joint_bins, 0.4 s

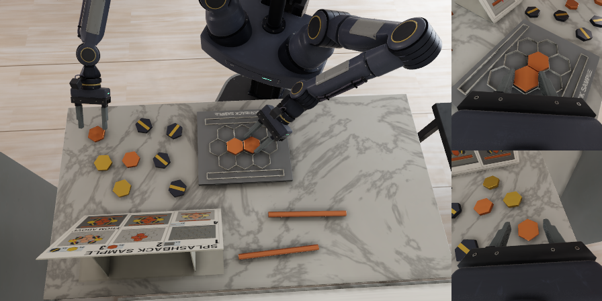R joints 57 44 40 90 2 14 113, 610 -385 52, 72 27 -64, 35 -93 0, 67. L joints 31 36 32 136 1 -27 127, 450 113 47, 65 -43 -63, -55 -84 0, 48. Torso joints 537. Base. Camera 897 208 1091, -34 -15 -93, -41 91 1

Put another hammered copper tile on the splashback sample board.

128 128 128 128 128 128 128 155 131 134 128 128 123 124 127 136 128 128 128 128
